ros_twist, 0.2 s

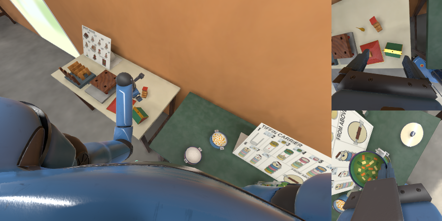R 112 -616 189, 10 -36 -93, -98 -17 -4, 5. L 547 301 294, 35 7 -93, -64 -72 -29, 94. Base. Camera 95 12 965, 48 10 -87, 20 -98 0

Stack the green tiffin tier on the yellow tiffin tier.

right_twist: {linear: {x: 0.000, y: -0.001, z: -0.172}, angular: {x: 0.00, y: 0.00, z: 0.00}}
right_gripper: {position: 0.000}
left_twist: {linear: {x: 0.000, y: 0.000, z: 0.000}, angular: {x: 0.00, y: 0.00, z: 0.00}}
left_gripper: {position: 0.094}
cmd_vel: {linear: {x: 0.000, y: 0.000}, angular: {z: 0.00}}
